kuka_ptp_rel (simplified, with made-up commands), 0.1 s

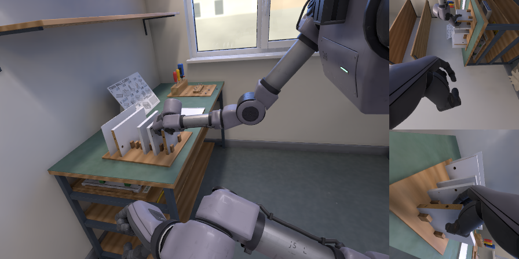R joints 31 0 54 -37 -51 4, 645 -376 921, -4 -57 -82, 100 -2 -4, 33, tips 15 23 124, 23 71 125, 5 69 125, -13 71 122, -33 72 109. L joints -15 9 128 34 -45 -81, 479 245 1025, 80 20 -57, -38 90 -21, 6, tips 16 -31 108, 22 -62 110, 5 -43 74, -11 -40 66, -27 -38 59. Torso joints 577. Base. Camera 227 471 1417, 27 -84 -47, -96 -25 -11

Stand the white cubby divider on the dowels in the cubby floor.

R: PTP_REL {A1 -0.04, A2 0.00, A3 0.05, A4 0.01, A5 -0.02, A6 -0.02}
R: GRIP(28.7)
R: SET_thumb({thumb_x 0.0, thumb_y 3.3, thumb_z 0.0})
R: SET_index({index_x 0.0, index_y -2.5, index_z 0.0})
R: SET_middle({middle_x 0.0, middle_y -3.2, middle_z -0.2})
R: SET_ring({ring_x 0.2, ring_y -2.5, ring_z 0.0})
R: SET_little({little_x 0.7, little_y -2.4, little_z 0.0})
L: GRIP(6.8)
